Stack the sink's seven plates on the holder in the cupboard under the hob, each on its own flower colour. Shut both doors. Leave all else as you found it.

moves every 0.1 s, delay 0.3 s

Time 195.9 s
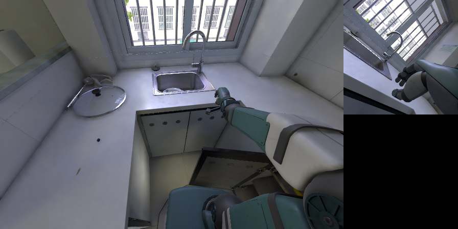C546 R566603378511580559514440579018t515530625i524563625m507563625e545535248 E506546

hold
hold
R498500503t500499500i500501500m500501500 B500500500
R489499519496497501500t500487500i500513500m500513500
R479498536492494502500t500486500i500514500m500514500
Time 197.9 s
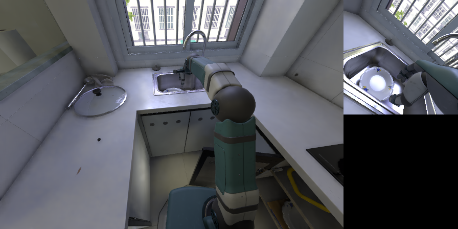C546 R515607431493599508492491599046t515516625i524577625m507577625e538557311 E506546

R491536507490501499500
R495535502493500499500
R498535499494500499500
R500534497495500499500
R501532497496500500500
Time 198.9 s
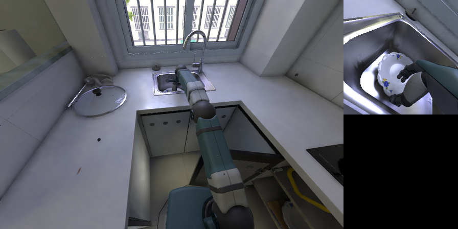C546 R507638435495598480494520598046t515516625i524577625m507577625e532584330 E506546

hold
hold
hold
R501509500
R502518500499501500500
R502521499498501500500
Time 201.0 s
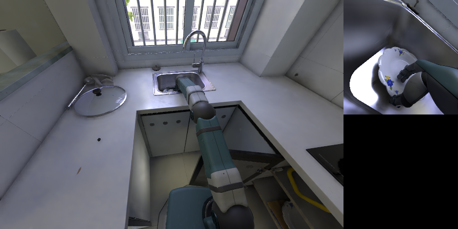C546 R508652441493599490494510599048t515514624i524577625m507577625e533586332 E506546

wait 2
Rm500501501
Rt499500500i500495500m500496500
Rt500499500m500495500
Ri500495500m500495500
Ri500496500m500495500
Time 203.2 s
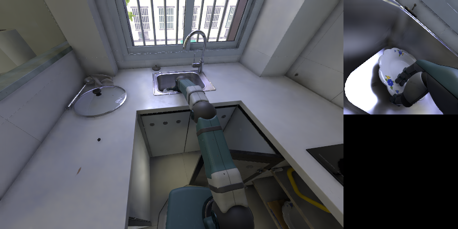C546 R507652442492599494494506600028t515518624i523560625m506563625e533585331 E506546

R500493503500500500500i498487495
R500492503500500500500m500485493
R500492502500500500500
R500491502501500500500
R500492502t502517496i498488496m499486493
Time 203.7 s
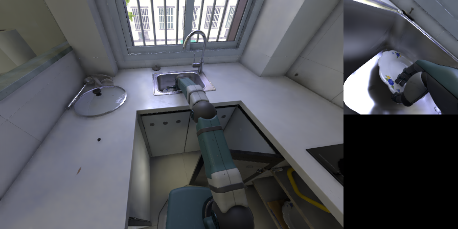C546 R507648444491600496494504600021t515524623i523558625m506562626e533585331 E506546

R500491502501499500500
R500492501
R500491501501499500500
R500491502t501511497
R500491502501499500500t501514496i498486495m500484493
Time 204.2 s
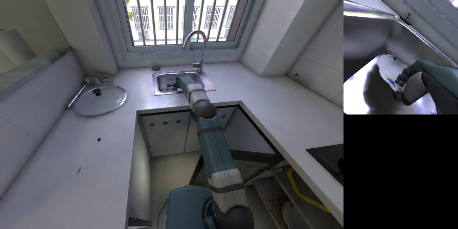C546 R507644445491600499494501600013t515530622i523556624m505560625e533584330 E506546

R501491501501499500500
R501491501501500500500t500513497
R501491501501500500500t500513497i498489496m500488494
R500492501501499500500t501513497i498489496m500489495
R500491501501499499500t501514496i497489496m499490495
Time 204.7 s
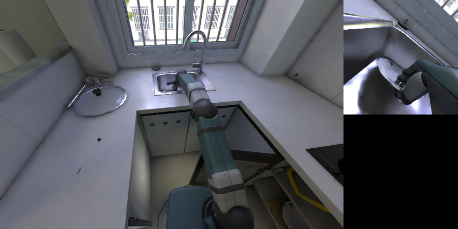C546 R507639446491600502493497600002t516535621i523551623m505553623e533583330 E506546

R500491502501499500500
R500491501t501515495i496488495m499489495
R500490501501500500500
R501490500
R501490500502499500500t503517495i499488495
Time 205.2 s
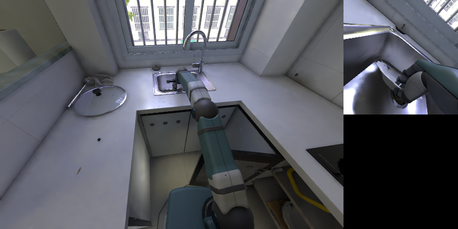C546 R507634447492600505492494600000t514536622i521549624m503549623e533581329 E506546

R501489500503499500500
R501488500503499500500t502518494i498487495m501490495
R501486500504499500500t501520493i495488495
R500481499506499500500i496486494m500490495
R500470497510499500500
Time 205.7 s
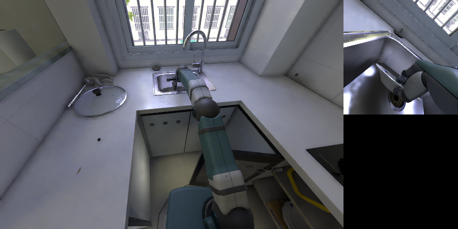C546 R507629448492599509491490599000t515535623i523548625m505548623e534578328 E506546

R501463495514498501500
R501461493516498501500
R501462491515498501500t502521492i497488494m498488492
R500462490513498501500
R500459488513499500500
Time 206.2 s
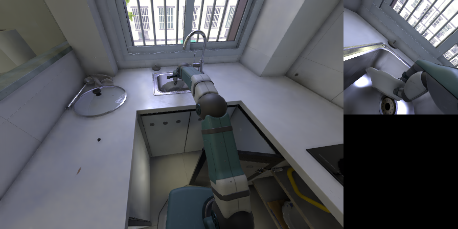C546 R507615447491596528489471595000t514535623i522546624m507548625e535565319 E506546

R501453485513499500500
R502449480512499500500
R503449476511499500500
R507455470509499500500
R512464461506500500500
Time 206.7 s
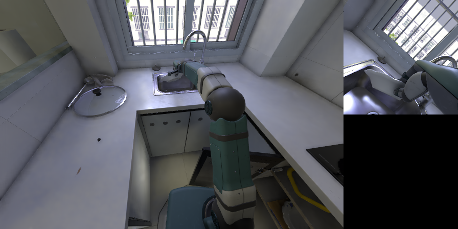C546 R508592440489587549486450586000t513534623i522545624m505548625e537552304 E506546

R517473454503501500500t504522492i498490496
R519483450
R520490449499502499500
R520495448498502499500i499487494
R520497447497502500500
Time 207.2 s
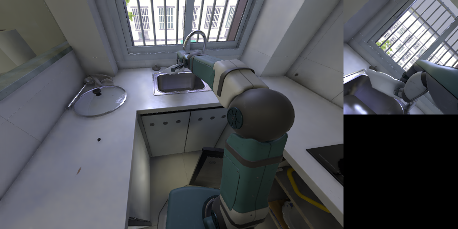C546 R514575420490581557487442580000t513534623i520547624m505548625e542539281 E506546

R520498447497502500500
R519498447497502499500
R519499447497502499500
R514499458
R508499478498501500500
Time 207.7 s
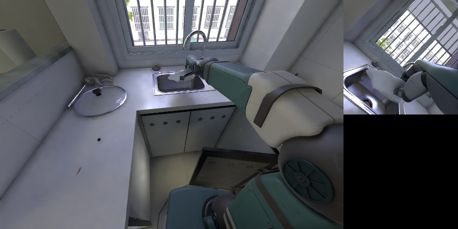C546 R524573393492583555489445583000t513535623i522547625m505548625e547535254 E506546

hold
hold
hold
hold
hold
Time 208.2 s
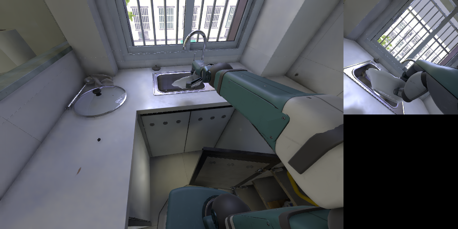C546 R528573382494585553490447584000t513535623i522547625m505548625e548536243 E506546

B497500495
B491500487
R500499499501500500500 B484500477
R501498499 B477501469
B471501460
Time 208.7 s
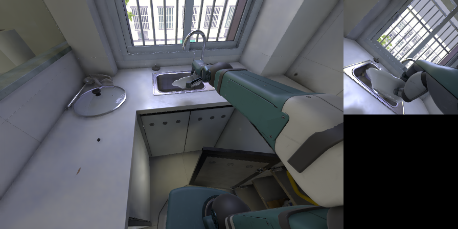C546 R528573382494585552490447584000t513535623i522547625m505548625e548536243 E506546

B466501452
B461502444
R501499499i497488495m499487492 B456503436
B451503431
B447503428
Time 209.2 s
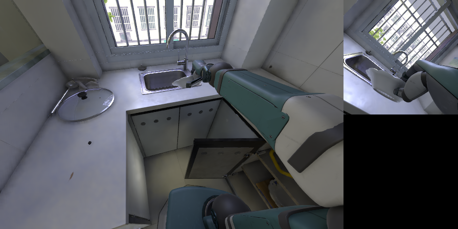C546 R528573382494585553490447584000t513535623i522547625m505549625e548536243 E506546

Rt505522492i496494497m498486491 B445504423
B443504418
R501499500 B441505416
Rt505521492i495491496m498485490 B440505416
Ri495489495 B440505416
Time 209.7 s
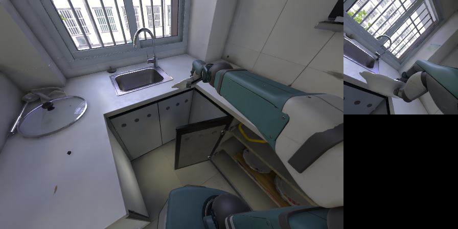C546 R528573382494585553490447584000t513535623i525546624m507549625e548536243 E506546

B441505418
Ri495487494m498486491 B443505419
Ri494489495 B445505423
B448504428
B451504434
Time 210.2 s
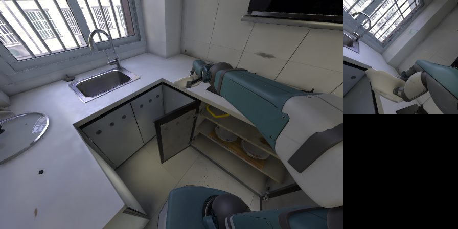C546 R528573382494585553490447584000t514535623i526547625m506548625e548536243 E506546

R500499500 B456503439
R500499500 B461503445
B466502453
B472502461
Rt505521492m497486490 B478502471
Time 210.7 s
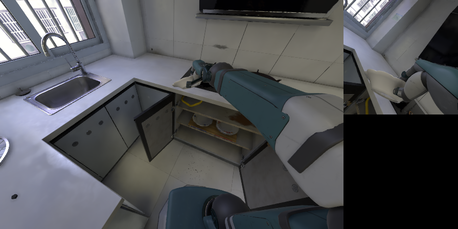C546 R528573382494585553490447584000t515535623i526547625m507548625e548536243 E506546

R499500500 B485501479
B491501489
R499499500
hold
Rt506521492i493488494
